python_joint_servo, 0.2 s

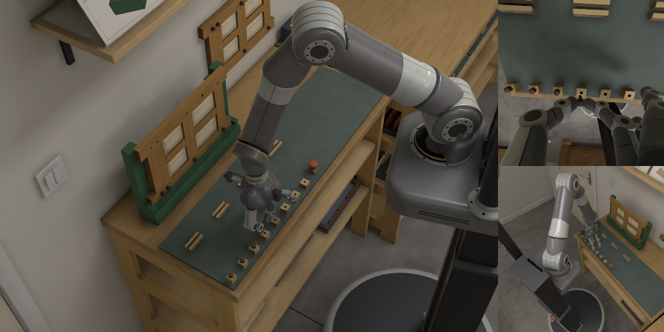R joints -23 46 -8 119 21 25 90, 471 133 79, -8 5 -100, -27 -96 -2, 8, tips 0 -17 175, 30 108 169, 0 14 177, -30 108 169. Torso joints 953. Base. Camera 113 1133 1505, 24 -62 -75, -95 -31 -5
arm.servo_j([-0.397, 0.799, -0.142, 2.070, 0.364, 0.441, 1.573])
arm.gripper.move(0.008)
arm.move_thumb(0.000, -0.017, 0.175)
arm.move_index(0.030, 0.108, 0.169)
arm.move_middle(0.000, 0.014, 0.177)
arm.move_ring(-0.030, 0.108, 0.169)
torso.move(0.953)
base.move(0.000, 0.000, 0.000)

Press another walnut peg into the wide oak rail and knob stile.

arm.servo_j([-0.400, 0.690, -0.126, 2.182, 0.422, 0.288, 1.585])
arm.gripper.move(0.000)
arm.move_thumb(0.000, -0.007, 0.171)
arm.move_index(0.030, 0.102, 0.172)
arm.move_middle(0.000, 0.000, 0.171)
arm.move_ring(-0.030, 0.102, 0.173)
